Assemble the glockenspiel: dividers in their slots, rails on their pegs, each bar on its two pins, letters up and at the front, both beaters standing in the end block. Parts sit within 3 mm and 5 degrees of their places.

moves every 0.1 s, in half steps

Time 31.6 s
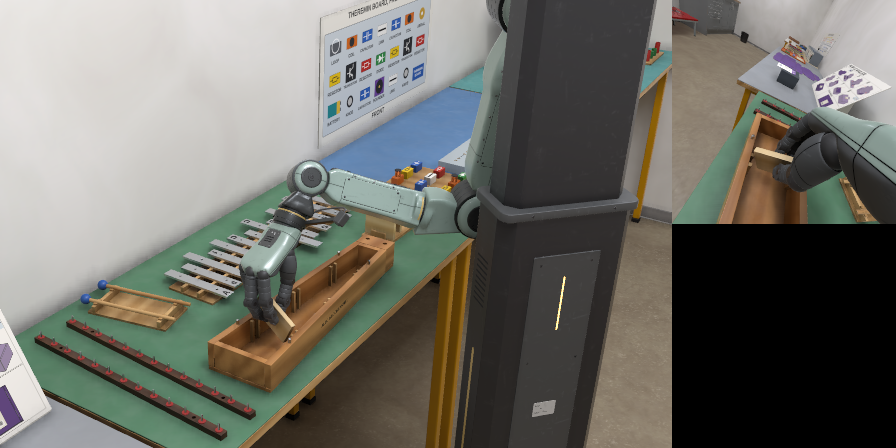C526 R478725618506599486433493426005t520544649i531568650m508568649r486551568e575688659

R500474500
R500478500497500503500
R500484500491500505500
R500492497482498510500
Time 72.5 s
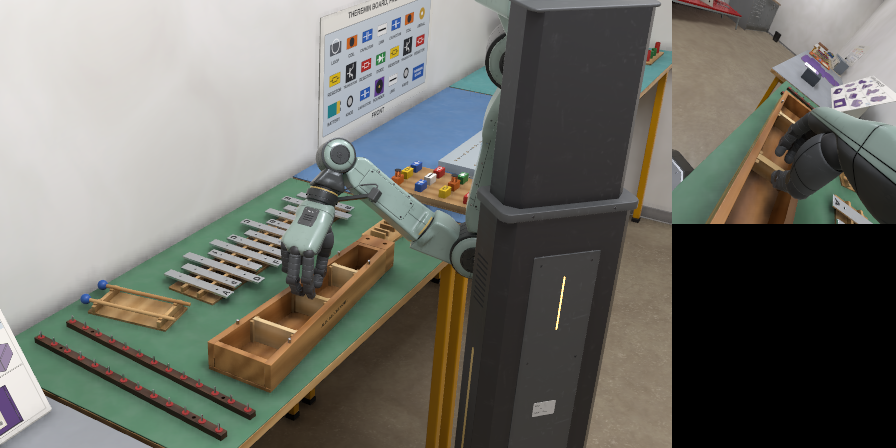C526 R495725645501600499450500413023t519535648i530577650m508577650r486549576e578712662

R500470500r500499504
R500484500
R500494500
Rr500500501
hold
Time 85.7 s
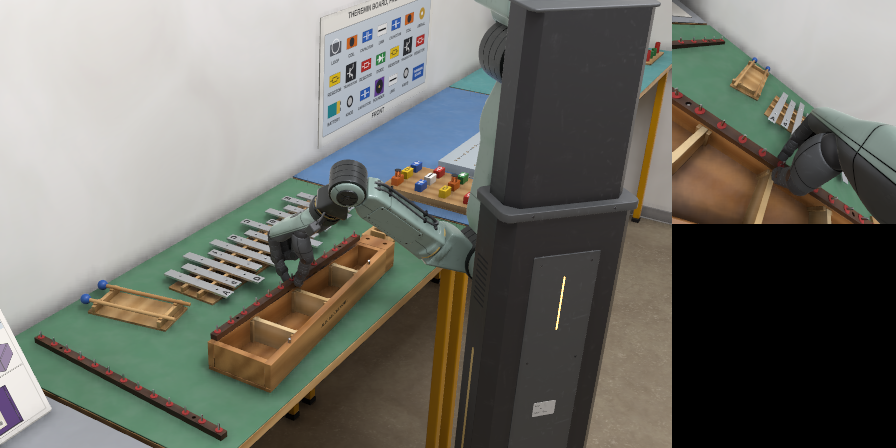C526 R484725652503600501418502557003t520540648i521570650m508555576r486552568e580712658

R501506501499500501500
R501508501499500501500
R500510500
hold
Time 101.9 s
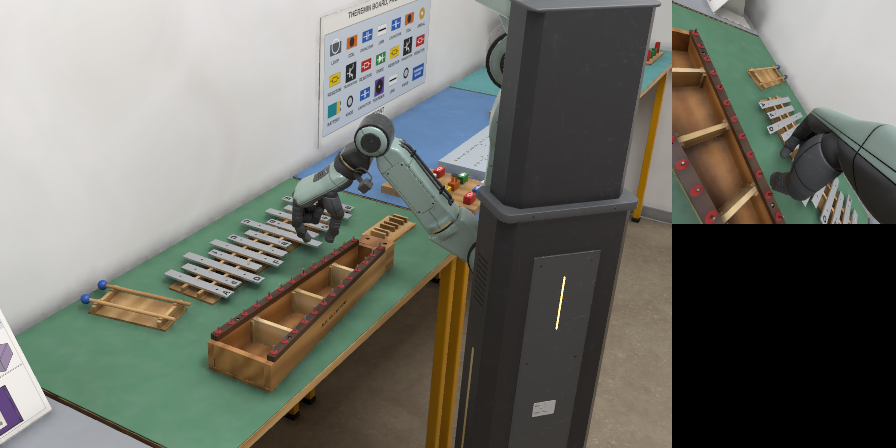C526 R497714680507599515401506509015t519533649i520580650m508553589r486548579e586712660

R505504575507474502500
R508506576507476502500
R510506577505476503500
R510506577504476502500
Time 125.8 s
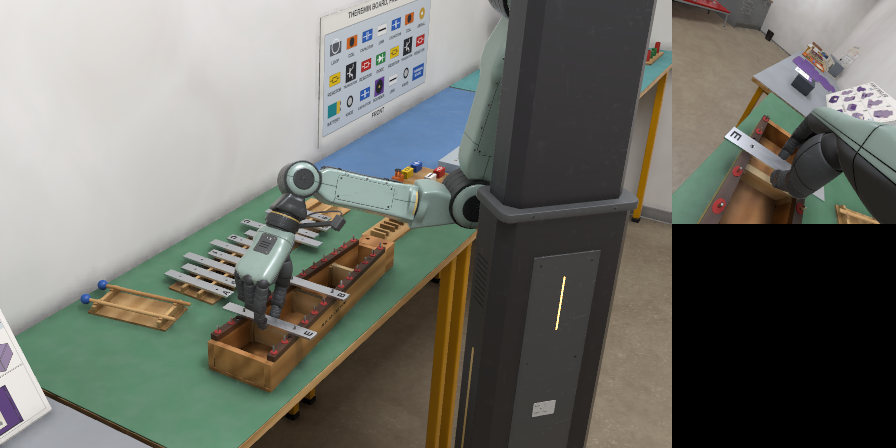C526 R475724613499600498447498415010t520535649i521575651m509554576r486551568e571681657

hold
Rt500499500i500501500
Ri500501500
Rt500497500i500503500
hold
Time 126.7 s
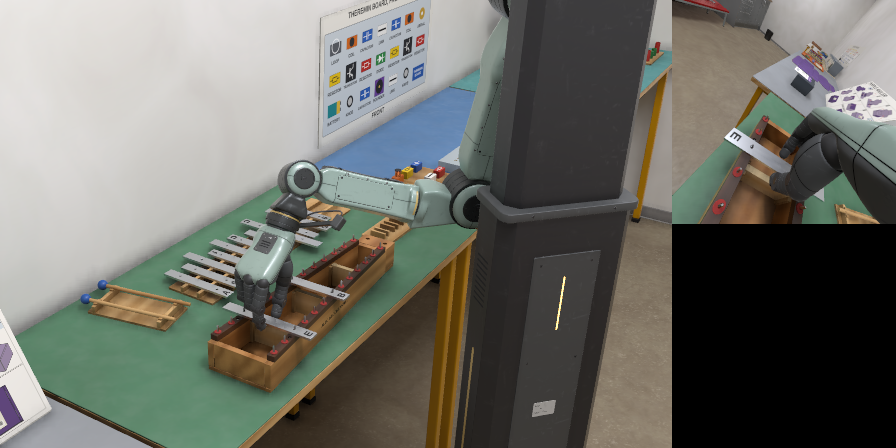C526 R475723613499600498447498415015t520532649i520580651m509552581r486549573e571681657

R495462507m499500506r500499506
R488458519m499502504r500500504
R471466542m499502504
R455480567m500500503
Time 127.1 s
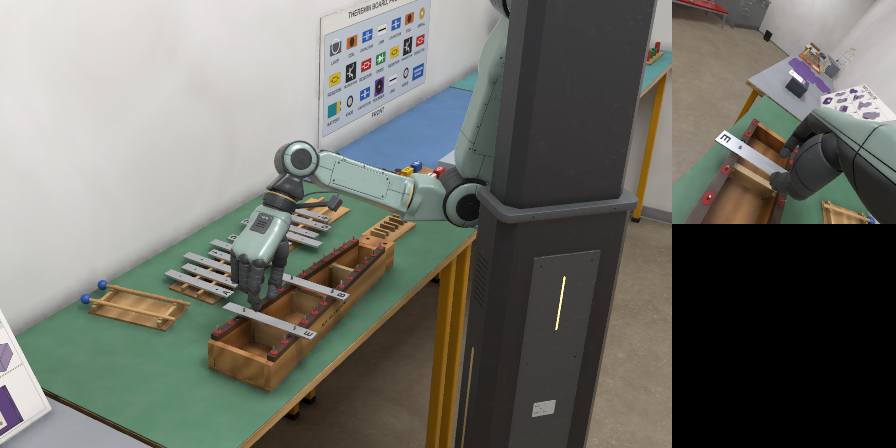C526 R472715618498600498447498416015t520533649i520580651m508553587r486548579e567681658

R443494583m500500502r500500501
R438500593
R436508594
R435516592
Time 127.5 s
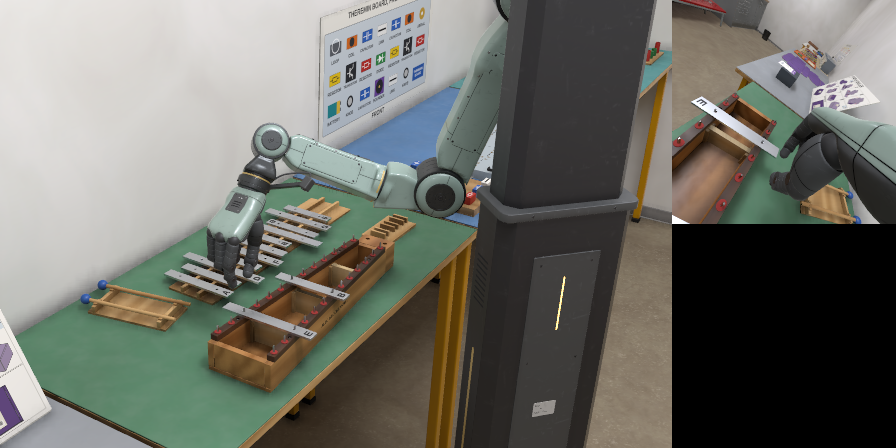C526 R458715637499600497447497415015t520533649i520580651m508552589r486548580e554677662

R436524591
R437530588
R440536583501500501500
R443538580
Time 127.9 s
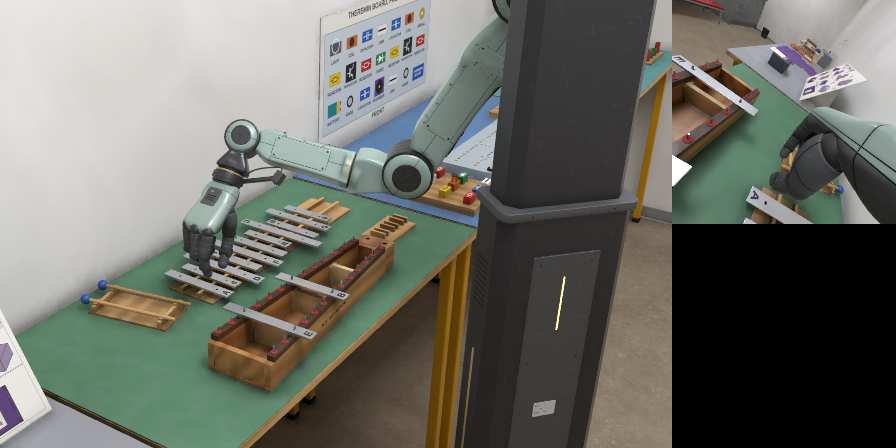C526 R444722657499600497447497415015t520533649i520580651m508553589r486548580e540671670

R450538571501500501500
R458538558
R471536542
R485530522
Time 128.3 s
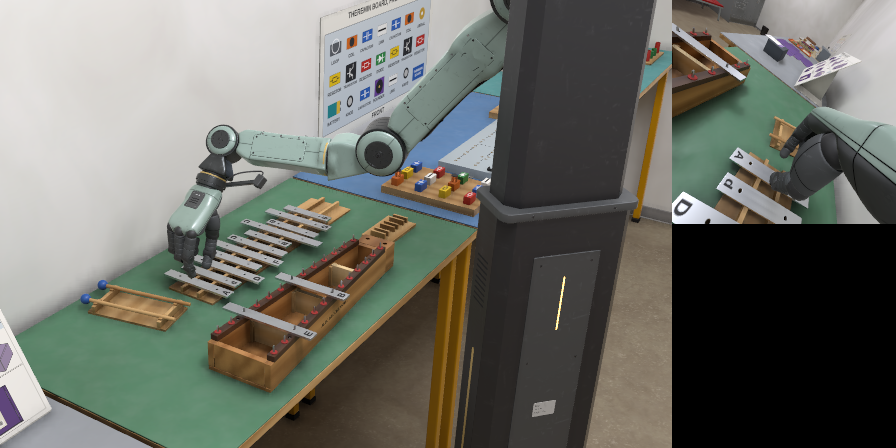C526 R434730670500600497447497415015t520533649i520580651m508553589r486548580e528662677

R494522508
hold
hold
hold
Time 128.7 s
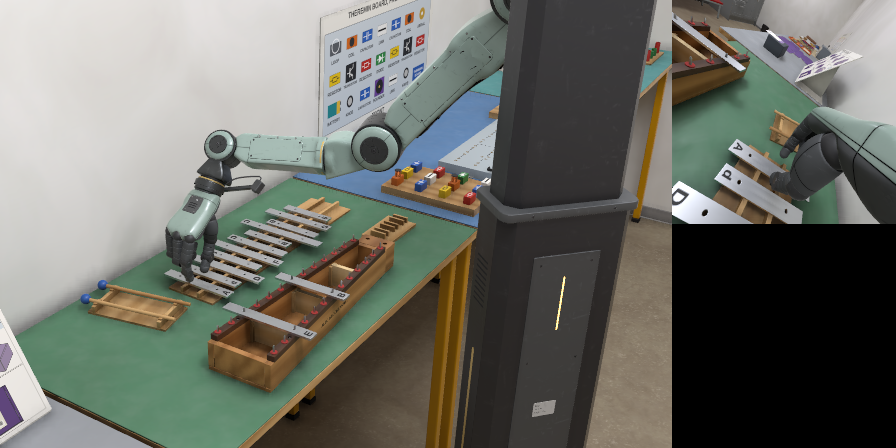C526 R433733671499600498447497415015t520533649i520580651m508553589r486548580e527661678

hold
hold
R499510499
R499518499
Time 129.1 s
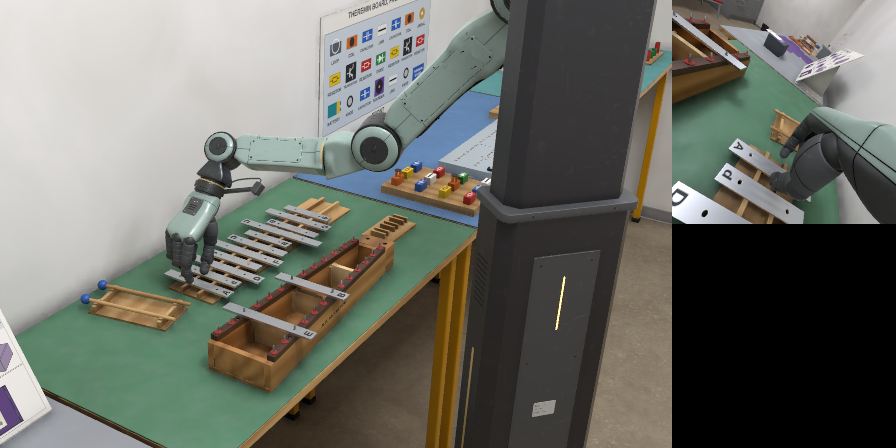C526 R433735671499600498447498415015t520533649i520580651m508553589r486548580e527661678

R500518500
R500516500
R499514499
R498512494
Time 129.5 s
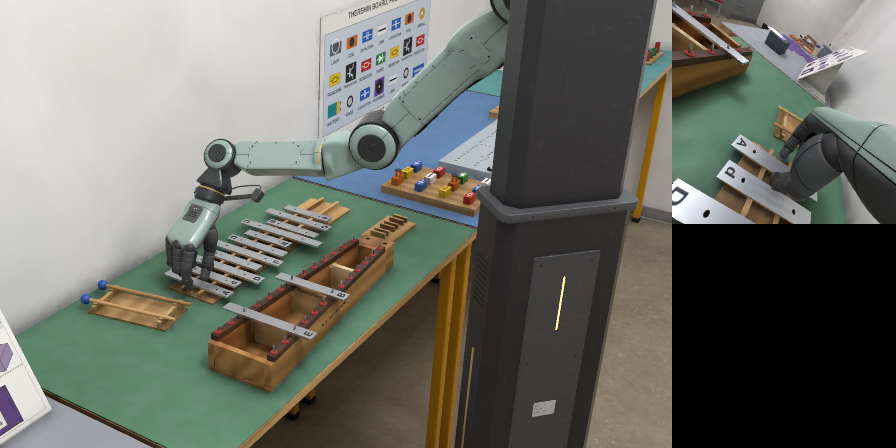C526 R433738671499600498447497415015t520533649i520580651m508553589r486548580e526660678

R496508496
R499508499
R500504500
hold
hold
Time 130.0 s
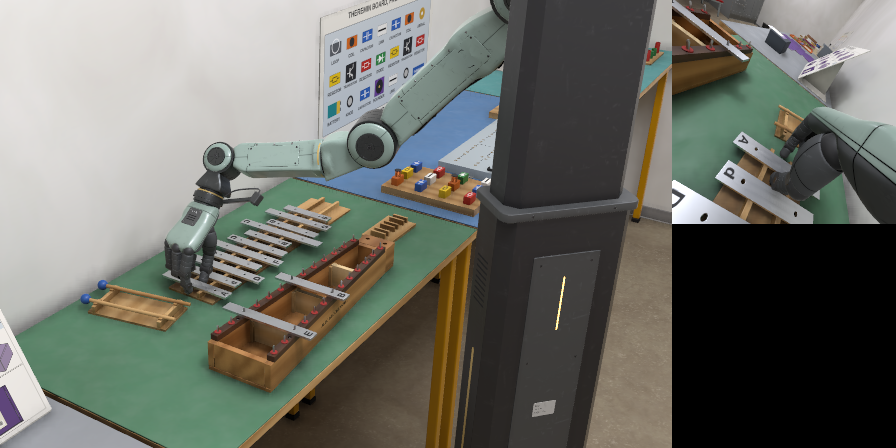C526 R433740670499600498447497415015t520533649i520580651m508553589r486548580e525659678

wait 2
Rt500503500i501494500
Rt500505500i501493500
Ri501493500
Rt499500500i500497499
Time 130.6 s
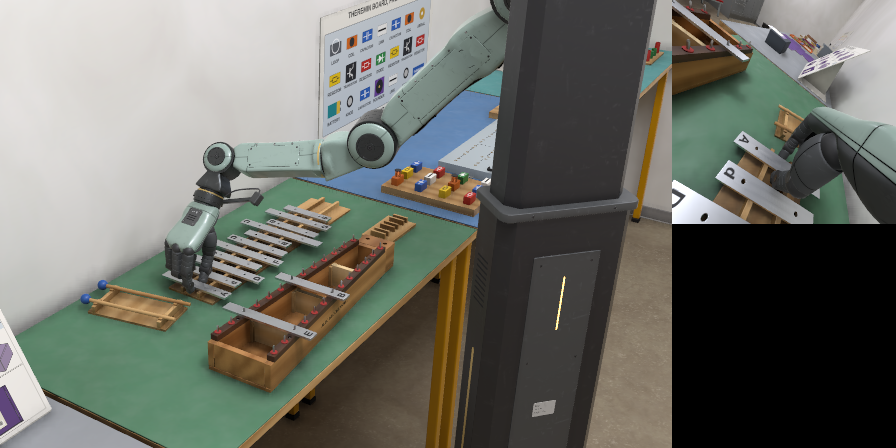C526 R433740670499600498447497415010t520535649i521575651m508553589r486548580e525659678

Rt500503499i501494498r500500499
Rt500508498i501491497m500500496r500500497
Rt501512497i501490497r500500496
Rt501511497
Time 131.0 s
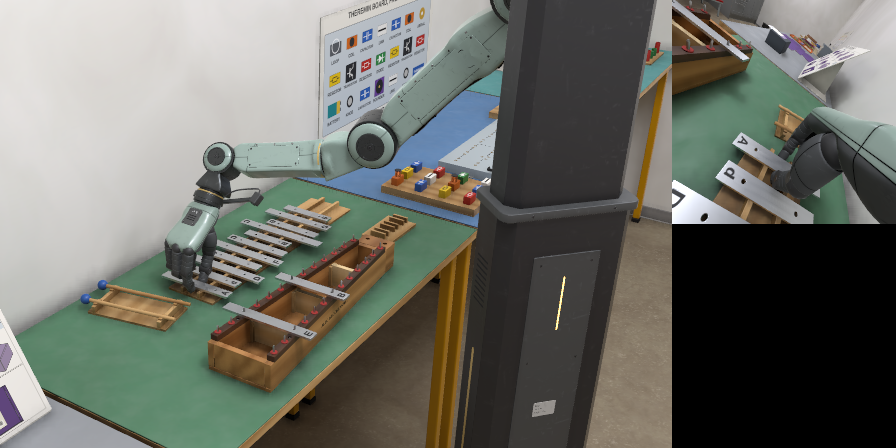C526 R433740670499600498447497415009t519535649i521573650m508553586r486548577e525659678

Rt501511497i501490497m500500496r500500496
hold
Rm500500496r500500497
Rm500500496r500501497
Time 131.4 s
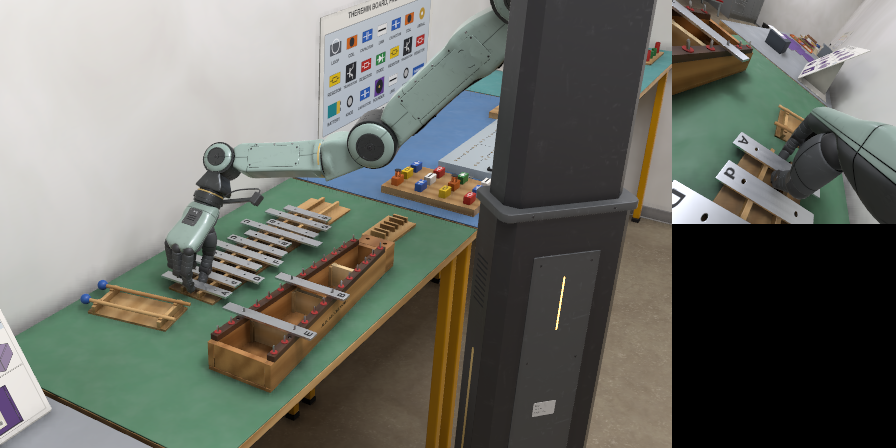C526 R433740670499600498447497415009t519536648i521574650m508553583r486548573e525659678

hold
R500488500m500500496r500501497
R500470500
R509454495m500501497r500501497
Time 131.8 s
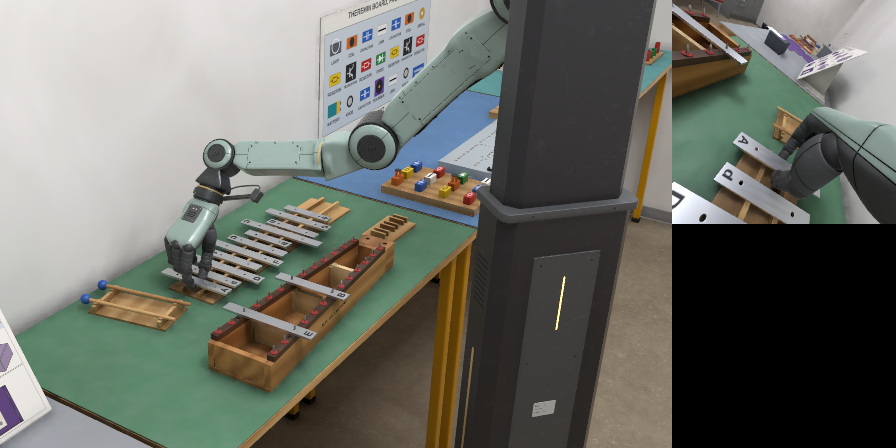C526 R433737670499600498447497415009t519536648i521574650m508553578r486550570e526660677

R521442487
R537440478499500499500
R549448470m500500499r500502499
R556454467
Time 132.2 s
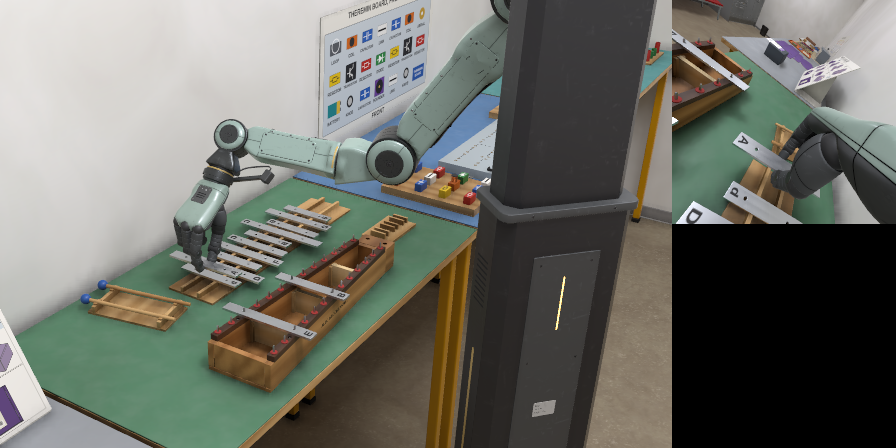C526 R440724666498600498447497415009t519536648i521574650m508554576r486551568e536668674

R565460461
R575466455
R585472448
R596480442
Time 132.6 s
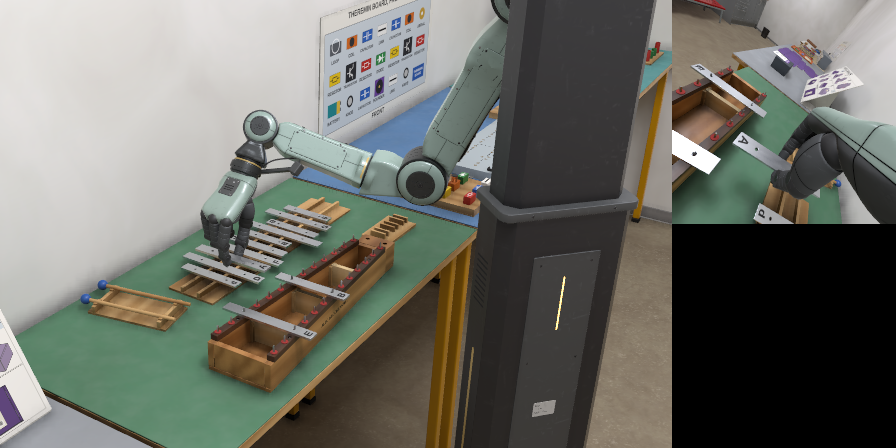C526 R456716657498600498447497416009t519536648i521574650m508554576r486552567e552676668

R602488437
R606496436501500499500
R603502438
R588510446500500500500
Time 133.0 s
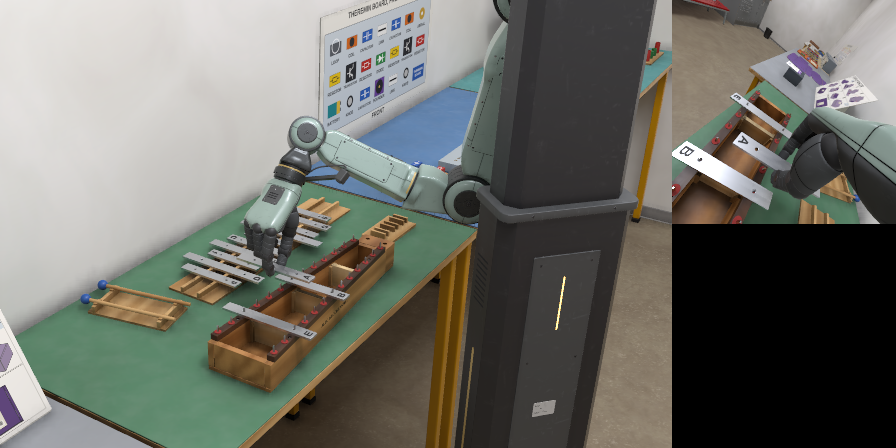C526 R479714643498600499446498416009t519536648i521574650m508554576r486552567e574682662

R571518456
R544526474
R519526488
R504516496
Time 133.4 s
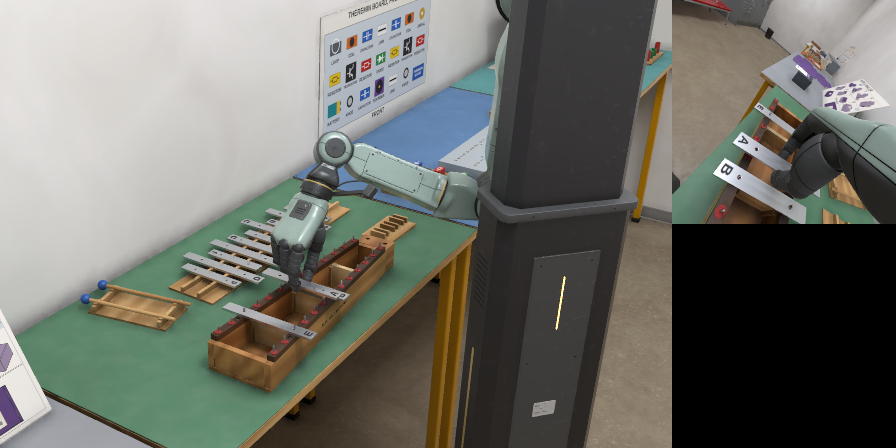C526 R490719637498600499446498416009t519536648i521574650m508554576r486552567e586683660

hold
hold
hold
Rt502510497
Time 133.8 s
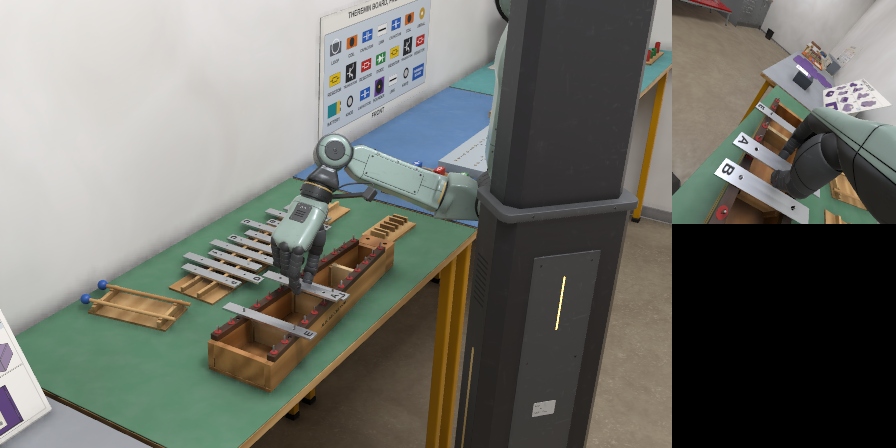C526 R490720637498600499446498416009t519536648i521574650m508554576r486552567e586683660

hold
hold
R500504500507500496500
R501508499512500492500
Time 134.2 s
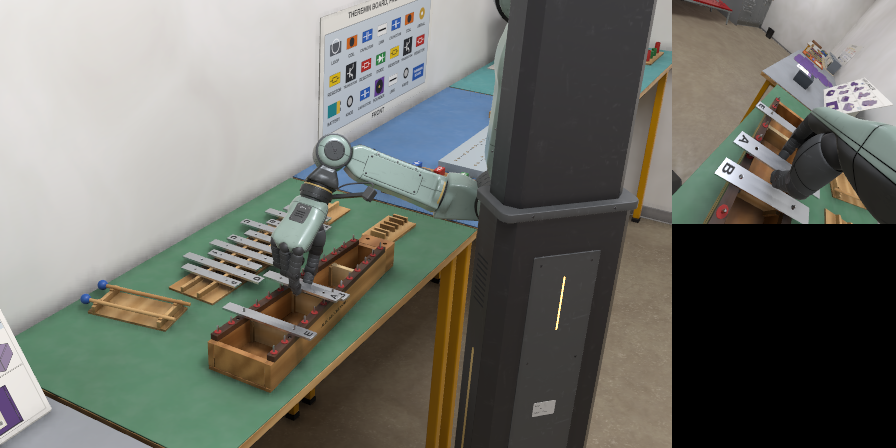C526 R490720637499600501446500416009t520536648i521574650m508554576r486552567e586683660

R500508497513500491500
R497508497515500492500
R499508499
R500506500
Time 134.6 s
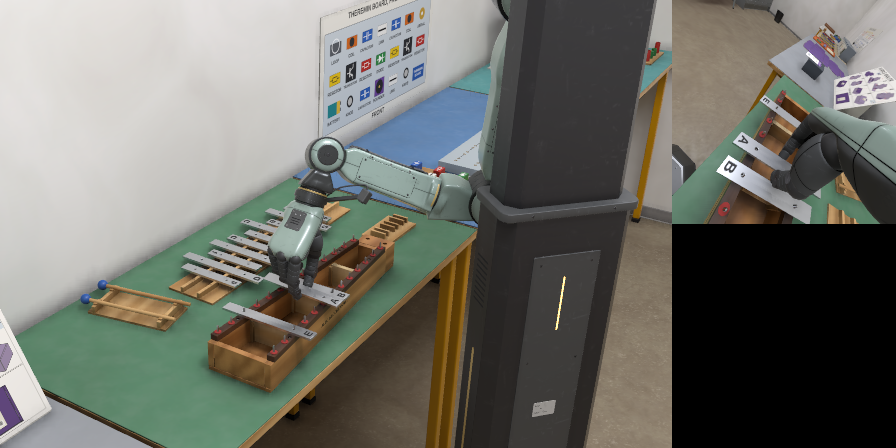C526 R490722637504599510447511416009t520536648i521574650m508554576r486552567e583683660

R501504501
hold
R500500500
hold
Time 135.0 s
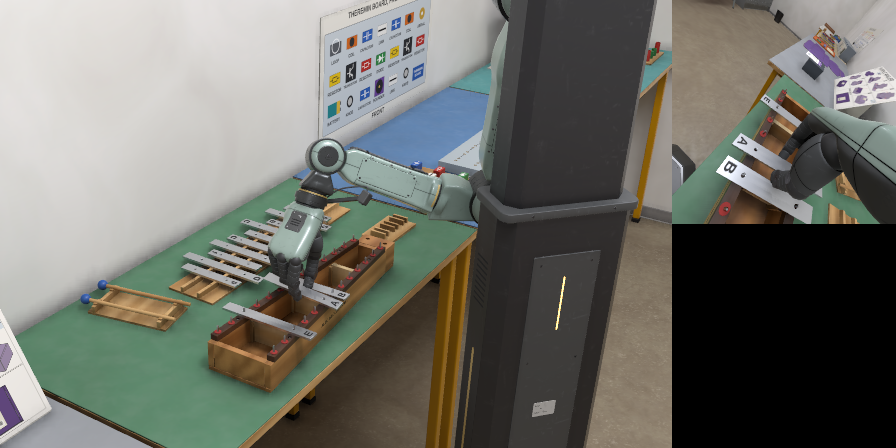C526 R490723637504599510447511416009t520536648i521574650m508554576r486552567e583683660

hold
R500500500500502500500t501505499i501495499
Rt500501500i500499500
Rt500499500i500501500
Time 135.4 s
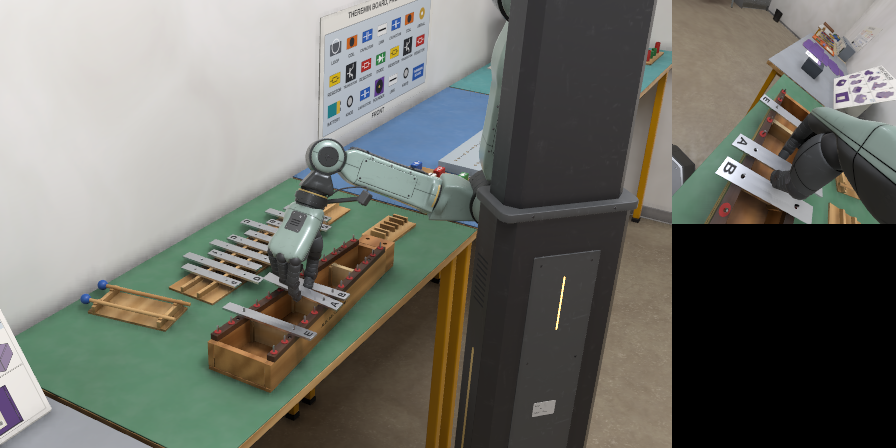C526 R490723637504599510446511417010t520535648i521575651m508554576r486552567e583683660

hold
Rt500499500i500501500
Rt500498500
Rt500496500i499502499
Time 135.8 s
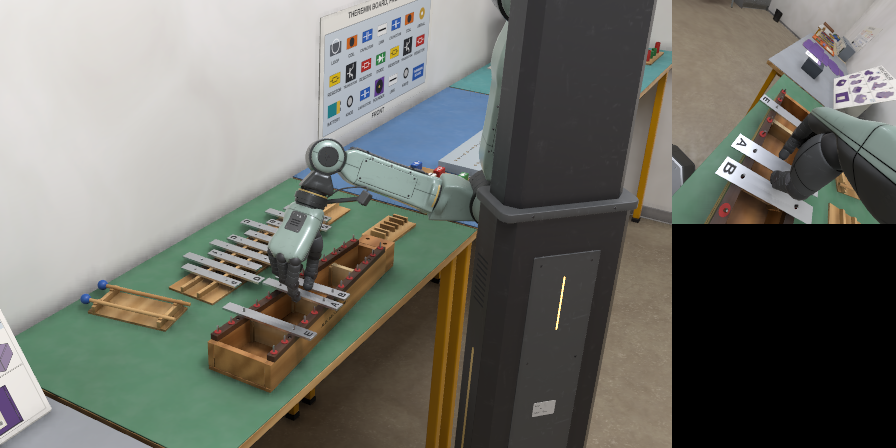C526 R490723637504599510446511417011t520535648i521576651m508554576r486552567e583683660

Rt500495500
R500496500
R501480501t500495500i500501500
R501466507
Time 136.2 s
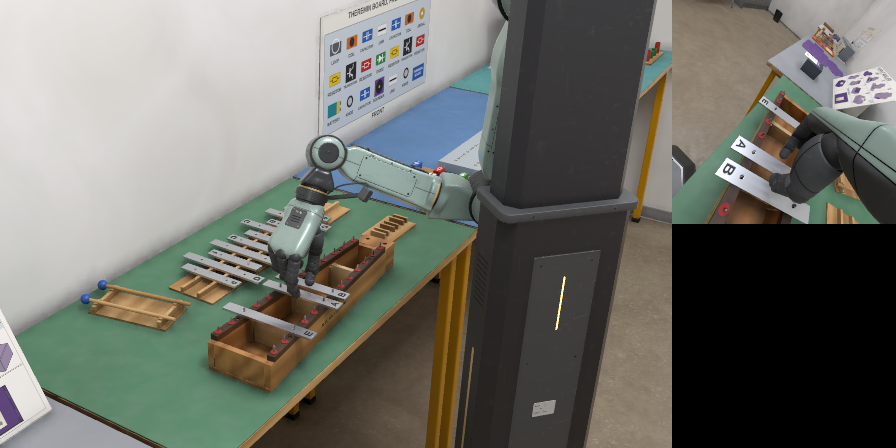C526 R490720637504599510446511417017t520530648i520578650m508554576r486552567e583683660

R501462528t500500501i500502500m500500502r500498504
R502468554500500503500t500502501m500499509r500499506
R503478585498500504500t500503501m500499506r500499506
R503488609498500504500m500497506r500499507
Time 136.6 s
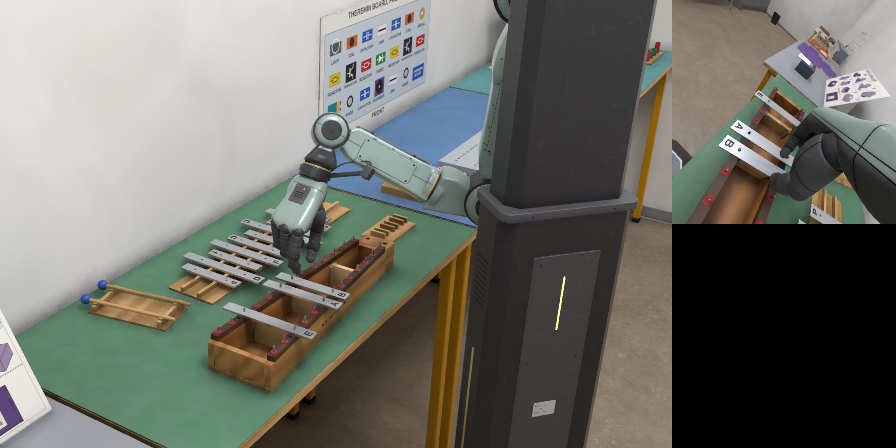C526 R490714652501600509446508417016t520532649i521580650m508553582r486551573e582682661

R503496621500498506500m500500506
R502502623501498504500m500500506r500498505
R502506623501500504500
R501510622501500504500m500501502r500499502
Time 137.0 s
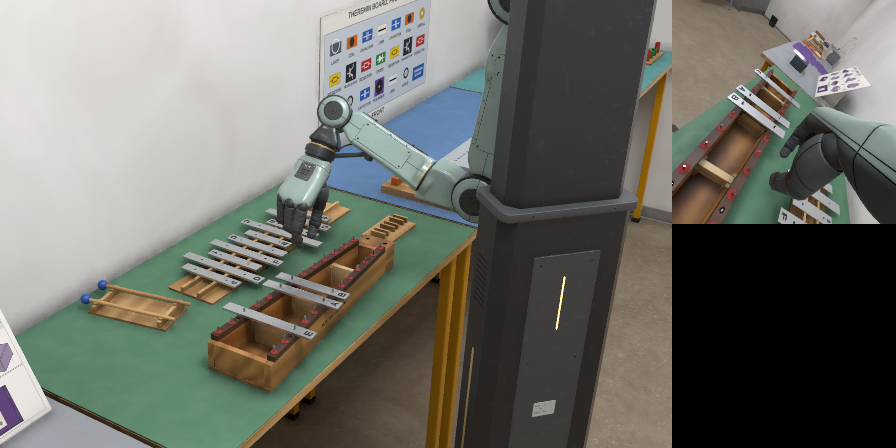C526 R490714679496600507446504416015t520532649i521580650m508552588r486548579e578682665

R502512623503498503500
R502514623503498503500m500500501
R501516622501500504500
R498518622501500504500
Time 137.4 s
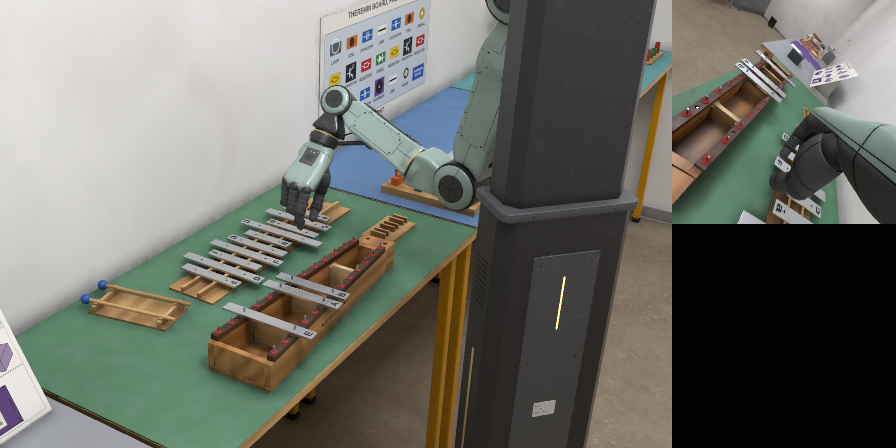C526 R490717706492600506446501416015t520532649i521580650m508552589r486548579e570680674

R500522620504500504500
R501524622504500504500
R501524622501500504500
R500524620501500504500
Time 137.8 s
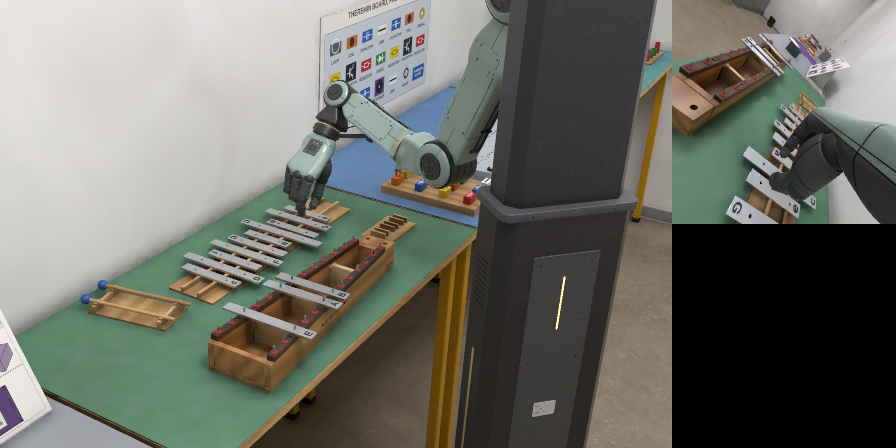C526 R490723733488599506447499415015t520532649i521580650m508552589r486548580e563675689

R499526613504500504500
R499526605504498504500
R500526594501498504500
R501528579501500504500
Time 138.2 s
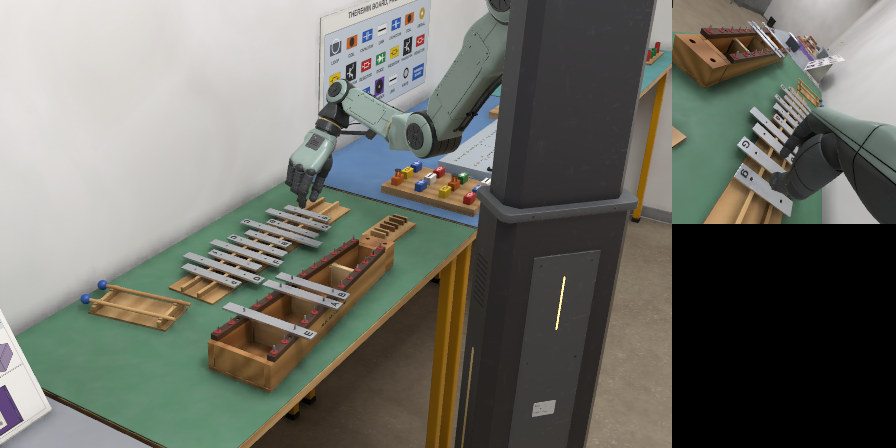C526 R490729755485599505448497415015t520532649i521580650m508552589r486548580e557666707

R499528557
R498524531
R501516513
hold
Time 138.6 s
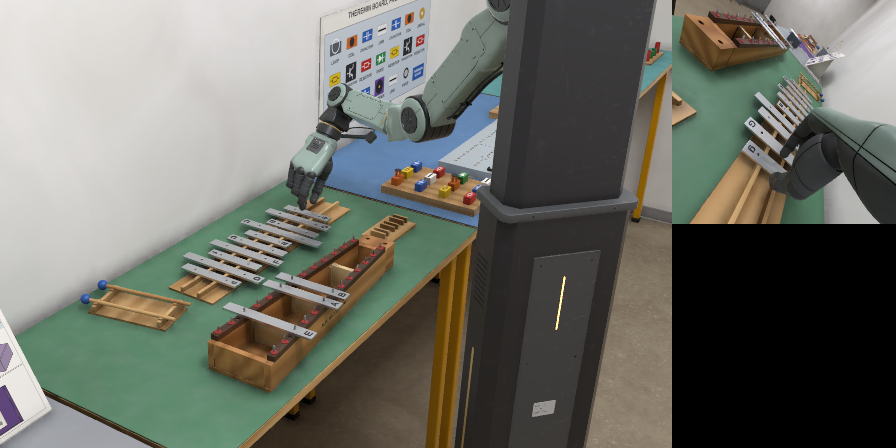C526 R490733761484599506448497415015t520532649i521580650m508552589r486548580e554660715

hold
hold
hold
R497508500
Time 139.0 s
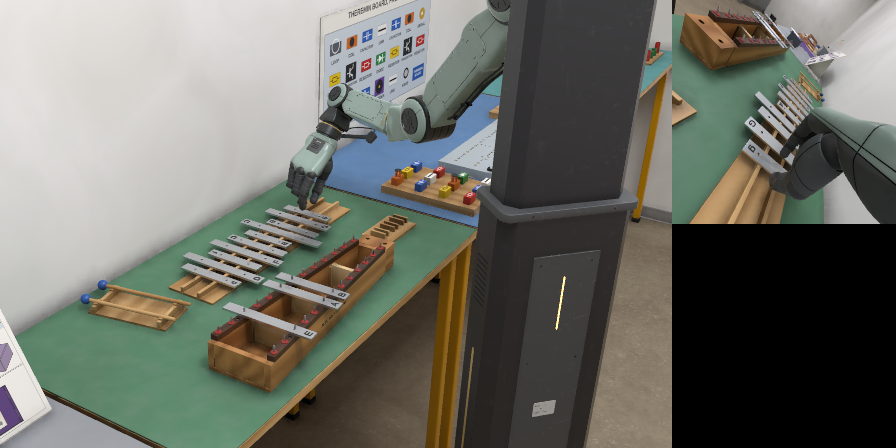C526 R490733762484599507448497415015t520532649i521580650m508552589r486548580e555661714

R497516497501500501500
R497518497
R499518499
R500514503
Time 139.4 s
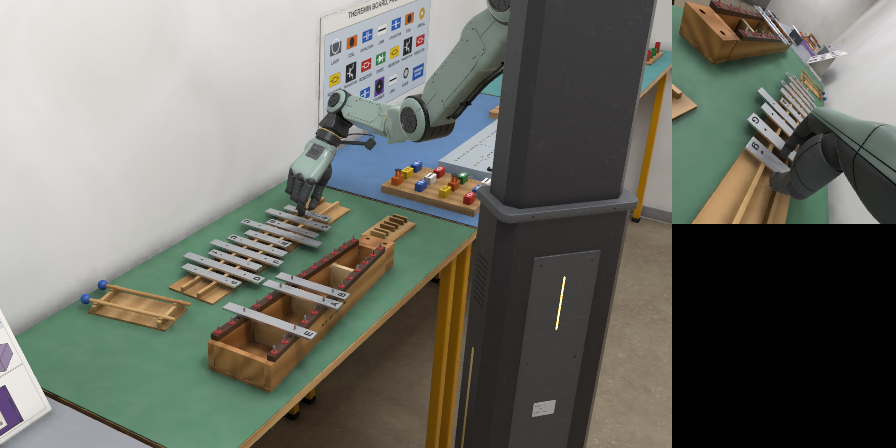C526 R489737761484598507448497415015t520532649i521580650m508552589r486548580e554660715

R501512501
R501510501
R501508501
hold
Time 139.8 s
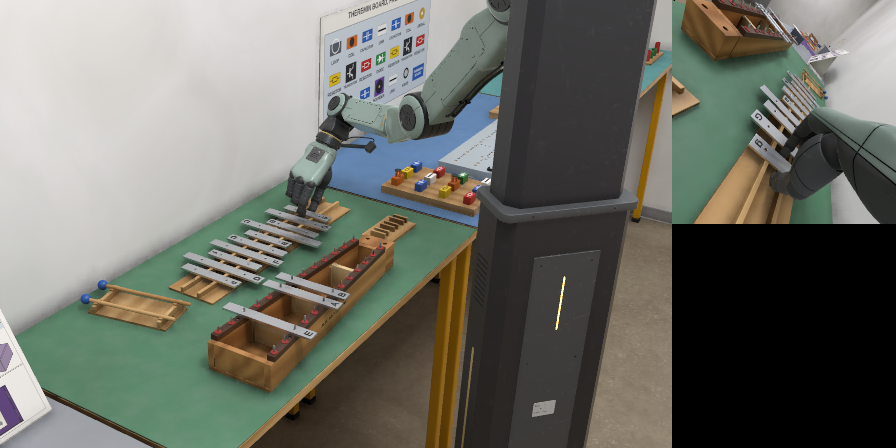C526 R490739762483598507448497415015t520532649i521580650m508552589r486548580e554659716

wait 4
Rt500504500i500498501
Rt499506500i500497501
Ri500496500
Rt500505500i501493500
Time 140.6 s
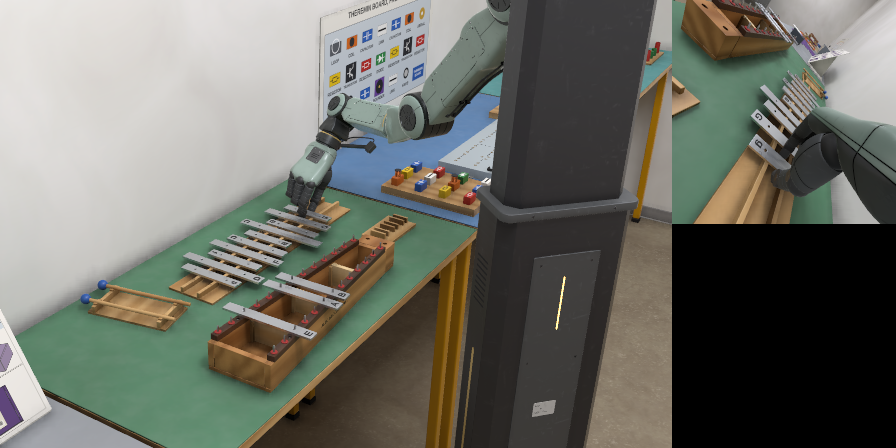C526 R490739762483598507448497415009t519537649i521578650m508552589r486548580e554659716

Rt500501499i500497499
Rt501505498i501494498m500500499r500500499
Rt501509497i501491497m500500496r500500496
Rt501512497i501490497
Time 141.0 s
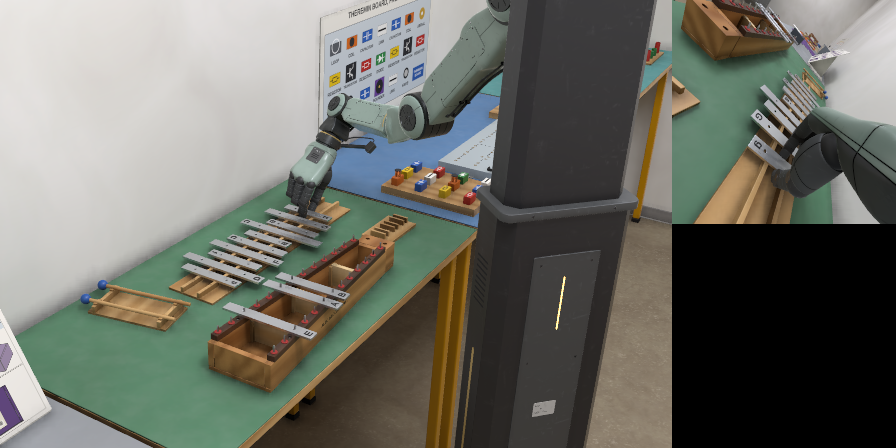C526 R490739762483598507448497415008t519537648i521576650m508552587r486548577e554659716

Rm500500496r500500496
Rm500500496r500500497
Rm500500496r500500497
Rm500500496r500501497
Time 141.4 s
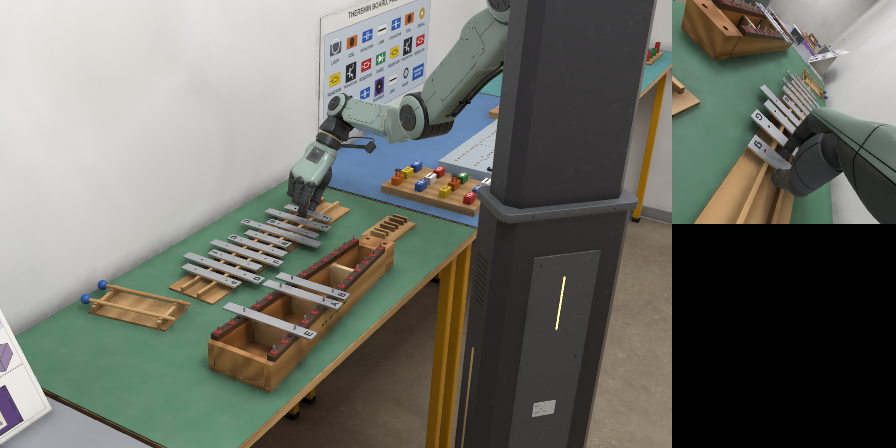C526 R490739762483598507448497415008t519538648i521576650m508553582r486548573e554659716

Rm500500496r500501497
R501490499
R501472499m500500496r500501497
R502458490
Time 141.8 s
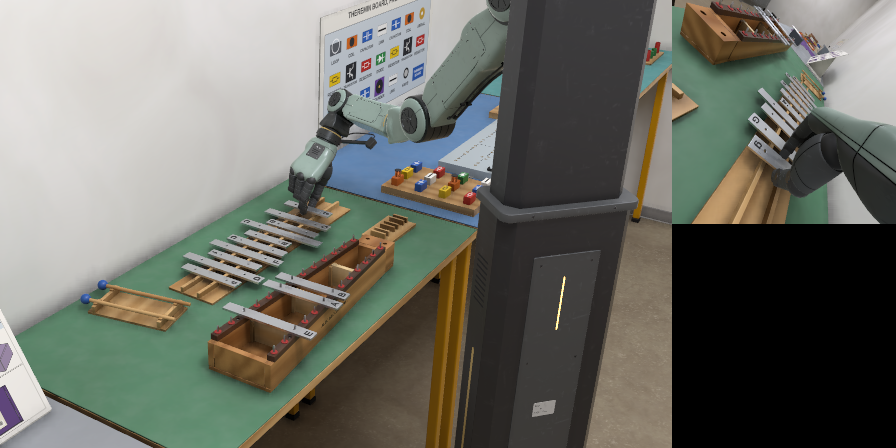C526 R490735761483598507448498415008t519538648i521576650m509553578r486550570e554660715

R509454474
R517458453499502499500m500501499r500501498
R521466439
R523472432500502500500
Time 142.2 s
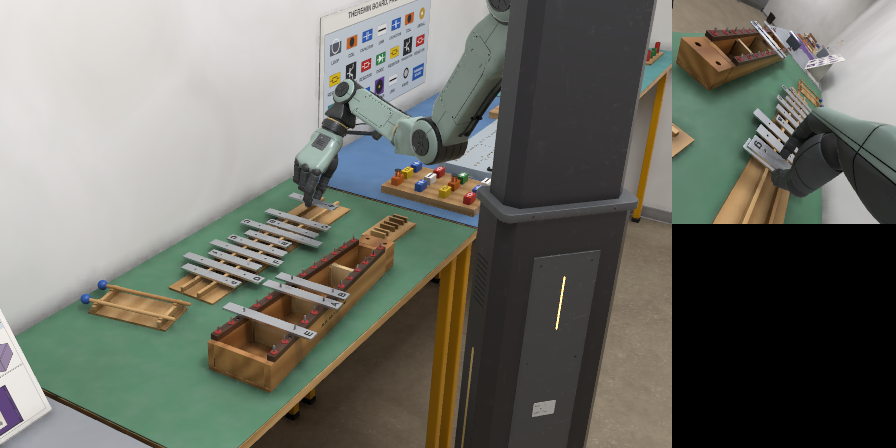C526 R494726751484598508446498416008t519538648i521576650m509553576r486551567e560669704

R526472424
R529472415
R533474407497502500500
R537474397
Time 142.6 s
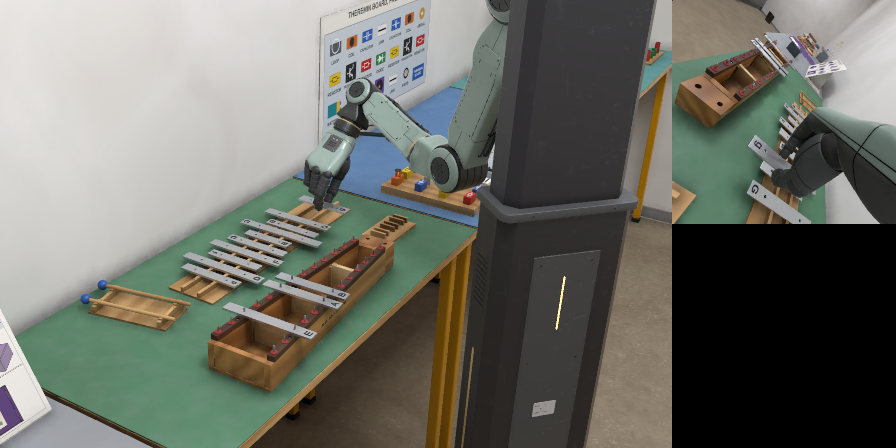C526 R501720731484598508445498416008t519538648i521576650m509554576r486551567e569677688

R542474388
R542478385497498500500
R544484386497496500500
R545490388497496497500
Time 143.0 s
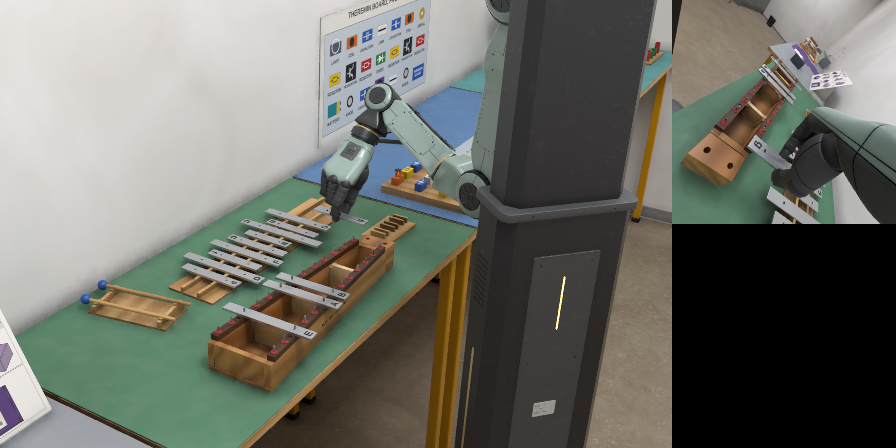C526 R511715707484598508446498416008t519538648i521576650m509554576r486551567e581682668

R543496392497496497500
R537506406497496500500
R529516427497496500500
R515524457
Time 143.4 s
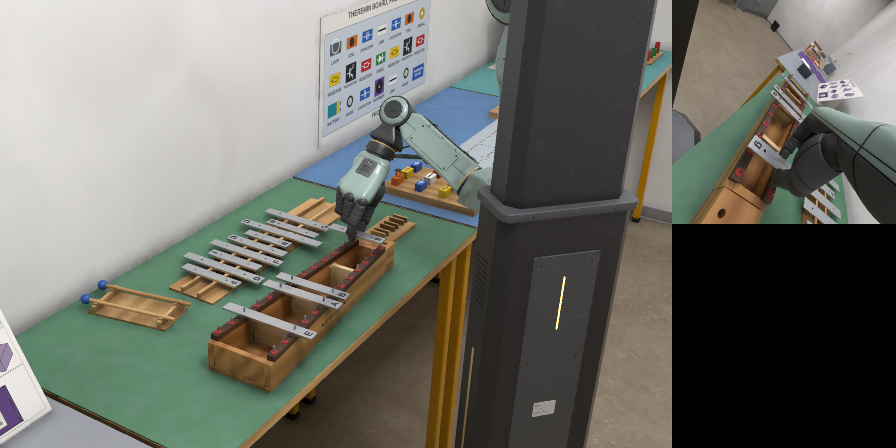C526 R518717688484599507448498414008t519538648i521576650m509554576r486551567e594682653

R505524482
R502514496
hold
hold
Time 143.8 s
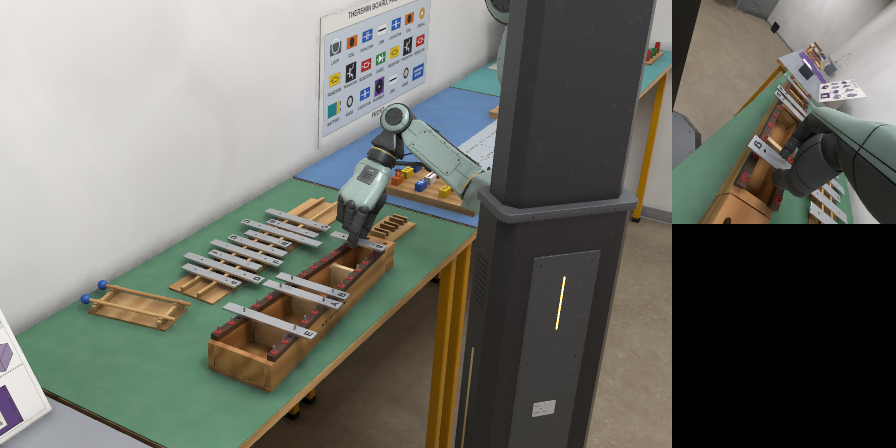C526 R519720687484599507448498414008t519538648i521576650m509554576r486551567e596682651

hold
hold
R499504499
R500508497
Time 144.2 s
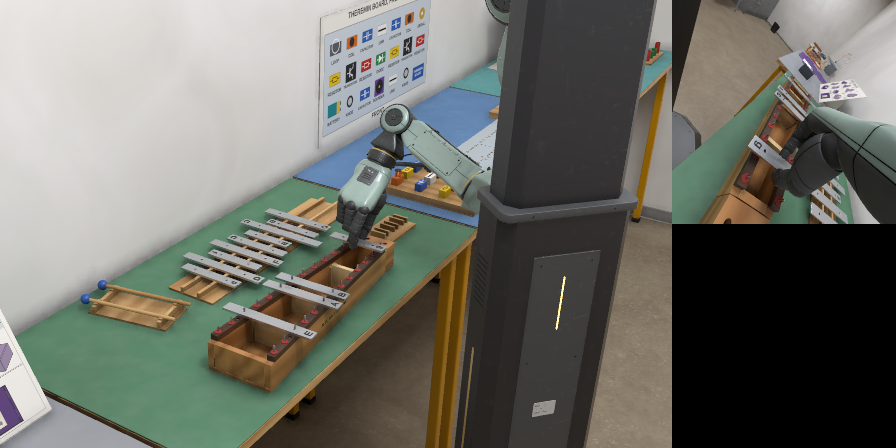C526 R518720687484599506448497414008t519538648i521576650m509554576r486551567e596682651

R501508499
R501508499
R500510500
R500512500
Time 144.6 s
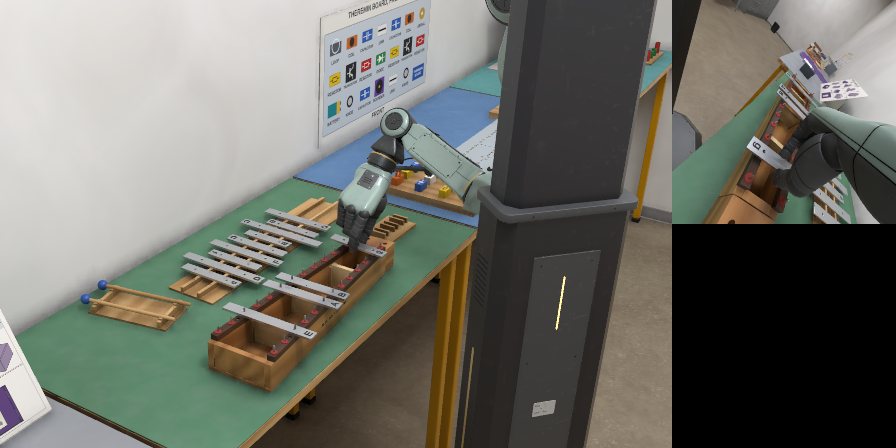C526 R519723687484599506448497414008t519538648i521576650m509554576r486551567e597682650

R500512500
R500510500
hold
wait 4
Rt501505499i501495499
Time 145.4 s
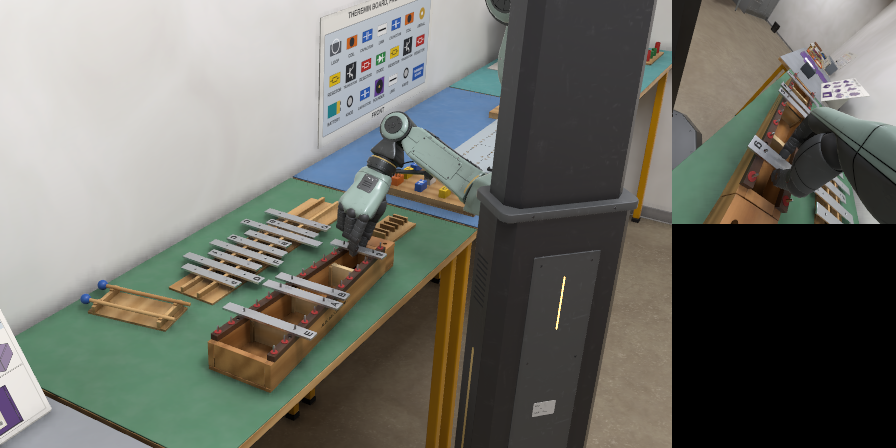C526 R519724686484599506448497414008t519538648i521576650m509554576r486551567e597682650

R500500500499502499500t500501500i500499500
Rt500499500i500501500
hold
Rt500499500i500501500
Rt500499500i500501500
Rt500497500i499503500
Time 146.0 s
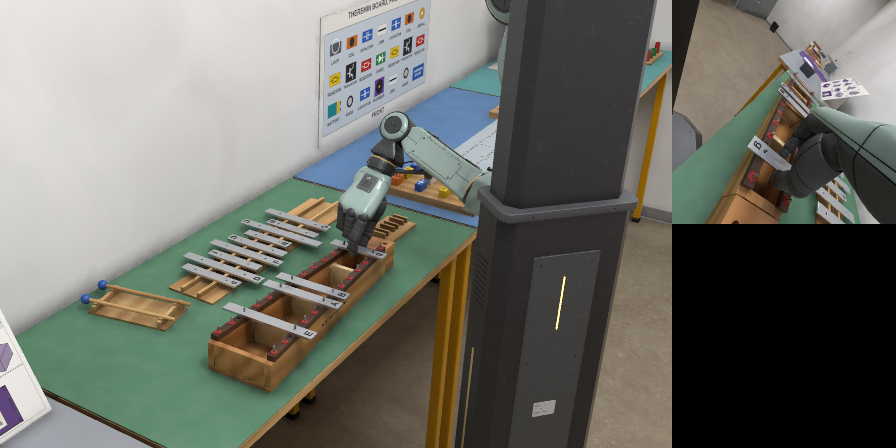C526 R519724686485599506448497415012t519535649i521578650m509554576r486551567e597682650

Rt500498500
R500496500t501498500i500501500m500499503r500499503
R500480500m500500507r500499506
R499464501r500499506
